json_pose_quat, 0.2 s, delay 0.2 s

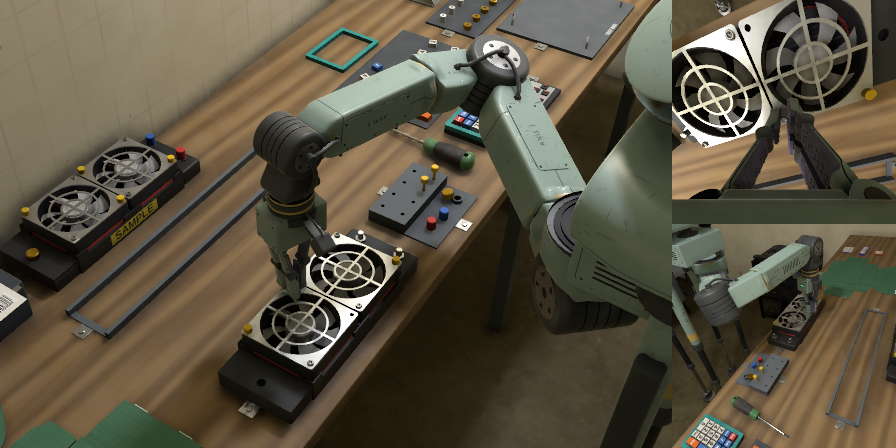R 599 130 79, 0 0 -100, 28 96 0, 7. Base. Camera 20 813 1025, 43 -59 -68, -80 -60 1
{"arm": {"position": [0.599, 0.130, 0.079], "rotation": [0.000, 0.141, 0.990, 0.001], "gripper": 0.007}, "base": [0.000, 0.000, 0.000]}

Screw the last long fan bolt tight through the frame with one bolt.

{"arm": {"position": [0.604, 0.133, 0.079], "rotation": [0.000, 0.598, 0.802, 0.002], "gripper": 0.000}}
